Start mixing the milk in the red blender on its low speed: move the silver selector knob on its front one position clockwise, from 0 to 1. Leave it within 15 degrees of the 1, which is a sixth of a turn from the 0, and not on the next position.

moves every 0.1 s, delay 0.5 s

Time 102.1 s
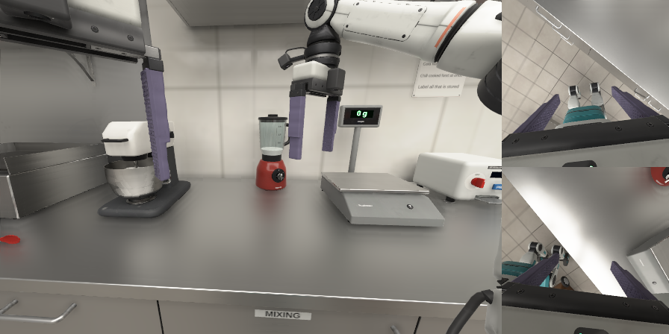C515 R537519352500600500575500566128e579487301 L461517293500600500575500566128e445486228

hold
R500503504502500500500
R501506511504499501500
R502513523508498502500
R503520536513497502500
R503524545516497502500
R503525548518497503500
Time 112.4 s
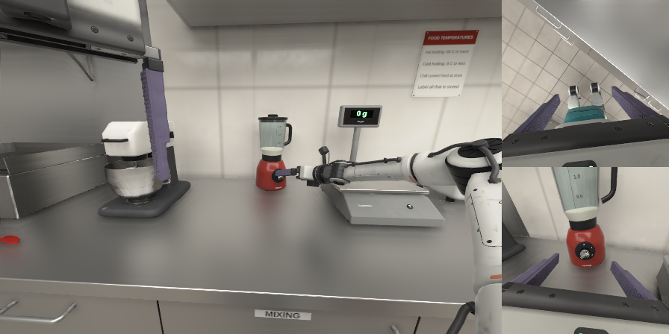C515 R545562445460531586591526533128e596519319 L461517293500600500575500566128e445486228

hold
hold
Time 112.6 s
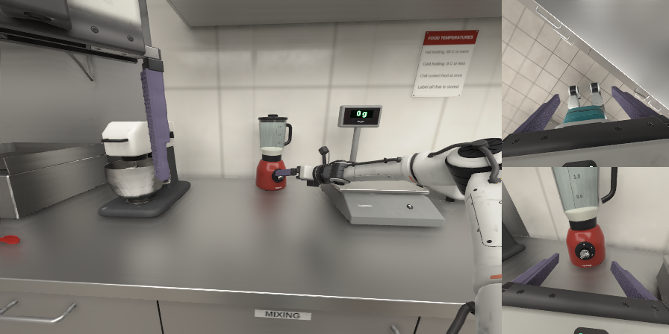C515 R545562445460531586591526533128e596519319 L461517293500600500575500566128e445486228

hold
hold
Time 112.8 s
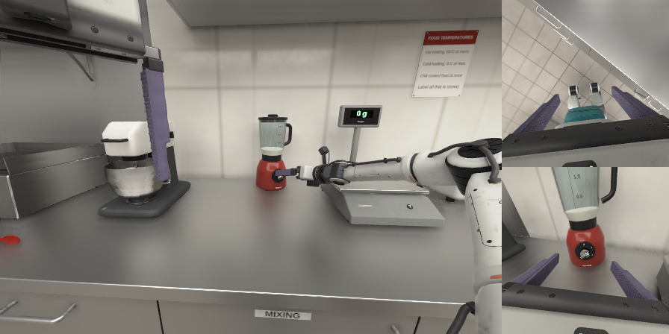C515 R545562445460531586591526533128e596519319 L461517293500600500575500566128e445486228

hold
hold
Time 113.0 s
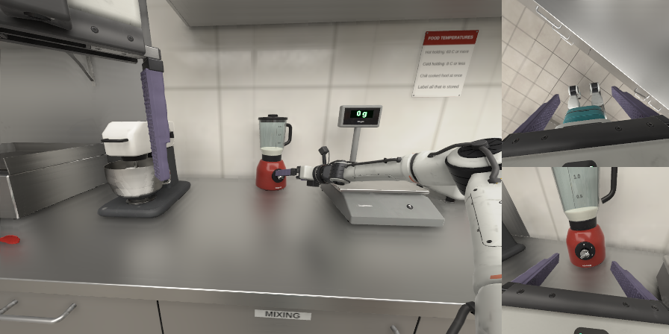C515 R545562445460531586591526533128e596519319 L461517293500600500575500566128e445486228

hold
hold
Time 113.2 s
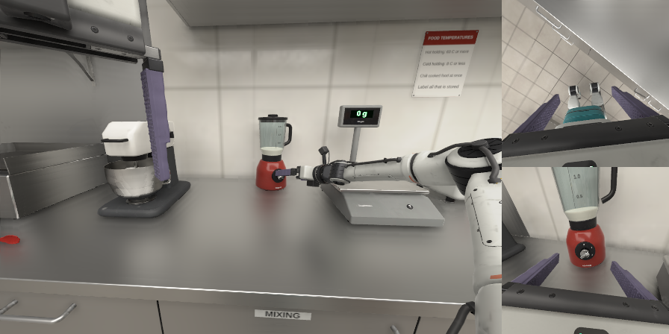C515 R545562445460531586591526533128e596519319 L461517293500600500575500566128e445486228

hold
hold
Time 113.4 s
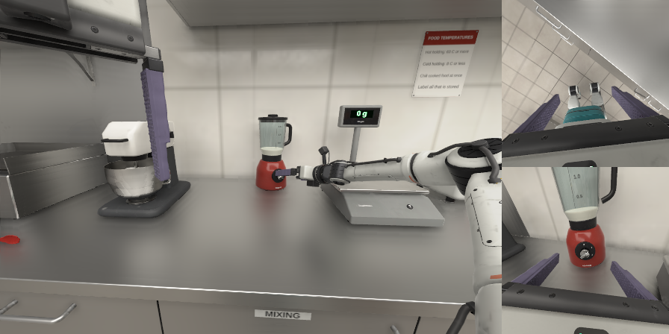C515 R545562445460531586591526533128e596519319 L461517293500600500575500566128e445486228

hold
hold
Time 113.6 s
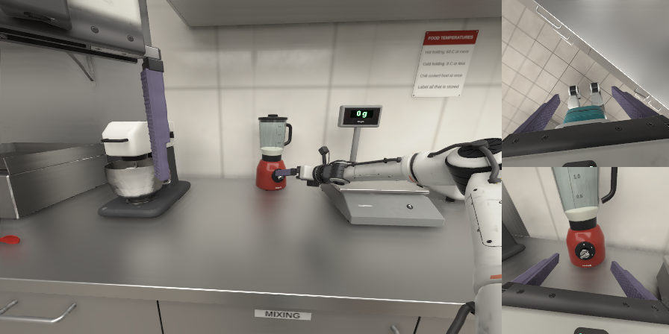C515 R545562445460531586591526533128e596519319 L461517293500600500575500566128e445486228

hold
hold
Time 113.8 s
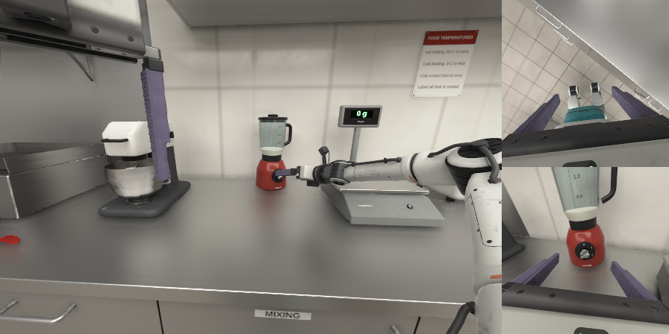C515 R545562445460531586591526533128e596519319 L461517293500600500575500566128e445486228

hold
hold
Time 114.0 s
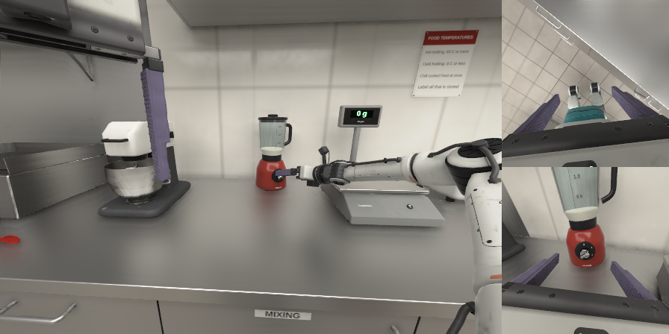C515 R545562445460531586591526533128e596519319 L461517293500600500575500566128e445486228

hold
hold
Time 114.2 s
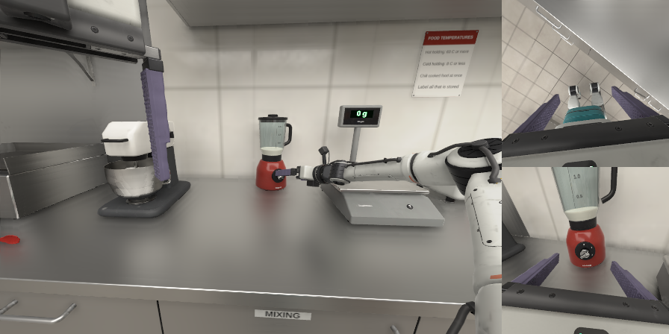C515 R545562445460531586591526533128e596519319 L461517293500600500575500566128e445486228

hold
hold
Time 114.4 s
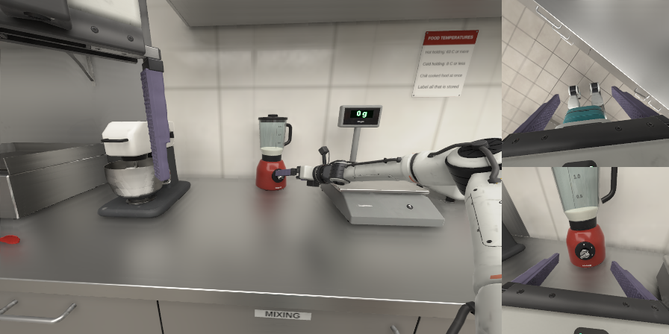C515 R545562445460531586591526533128e596519319 L461517293500600500575500566128e445486228

hold
hold
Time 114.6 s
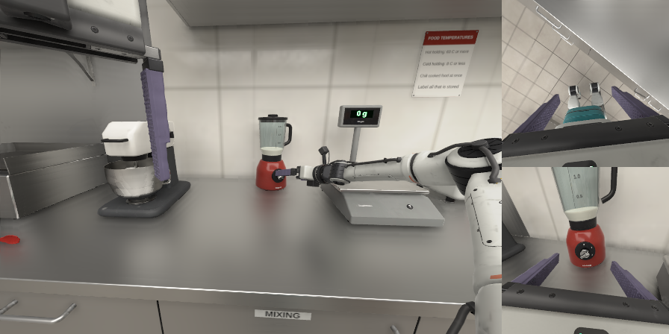C515 R545562445460531586591526533128e596519319 L461517293500600500575500566128e445486228

done
